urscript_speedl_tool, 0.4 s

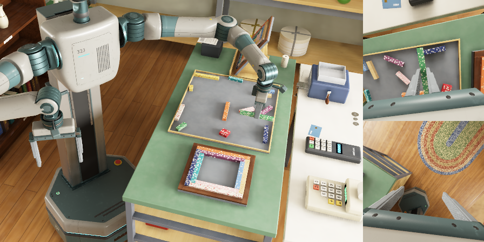R -374 1070 1042, -1 100 0, -98 -1 -21, 128. L 410 1241 1546, 1 99 13, -27 13 -95, 18. Base. Camera 1341, 3 64 77, 100 -4 0

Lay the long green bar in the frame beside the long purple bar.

speedl(in_tool([0.000, 0.001, 0.000, 0.00, 0.00, 0.00]), a=5) # right
rq_move(0) # right
speedl(in_tool([-0.066, 0.231, -0.034, 0.14, -0.04, 0.00]), a=5) # left
rq_move(254) # left
set_base([0.000, 0.000, 0.000])
